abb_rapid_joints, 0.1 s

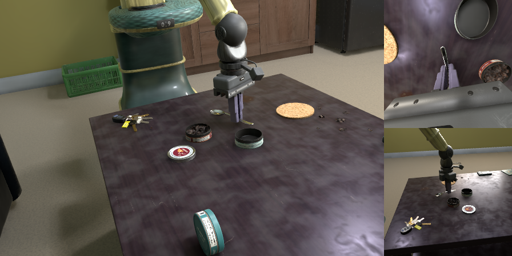R joints -4 67 14 80 -23 35 -4, 623 122 22, 1 0 -100, 54 -84 0, 6. Torso joints 357. Camera 1437 -160 419, -88 17 -44, 24 96 -11
MoveAbsJ [-4.1,67.3,14.0,80.0,-23.0,35.3,-4.3], vmax, fine, tool0;
g_MoveTo 6.2;
Set_torso [357.4];

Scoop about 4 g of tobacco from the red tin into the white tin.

MoveAbsJ [-2.8,64.3,14.7,80.4,-22.4,37.1,-5.2], vmax, fine, tool0;
g_MoveTo 0.4;
